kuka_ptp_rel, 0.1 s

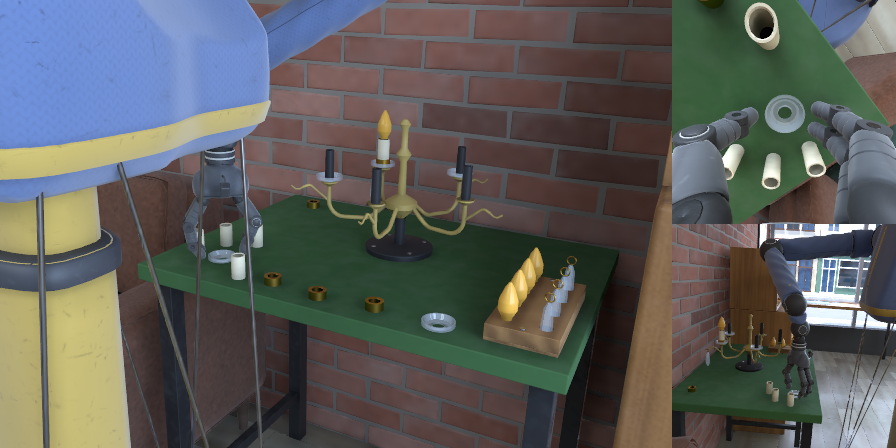R joints 85 -6 -125 110 -59 -16 68, 434 169 32, -1 0 -100, -71 71 1, 68, tips 0 -46 177, 15 45 178, -15 45 178. Torso joints 838. Base. Camera -544 -728 520, 80 51 -32, 54 -84 2

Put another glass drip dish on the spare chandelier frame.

PTP_REL {A1 -0.20, A2 0.01, A3 -0.13, A4 -0.18, A5 0.10, A6 -0.12, A7 -0.17}
GRIP(59.8)
SET_thumb({thumb_x 0.0, thumb_y 1.6, thumb_z 0.0})
SET_index({index_x 0.0, index_y -1.6, index_z 0.0})
SET_middle({middle_x 0.0, middle_y -1.5, middle_z 0.0})
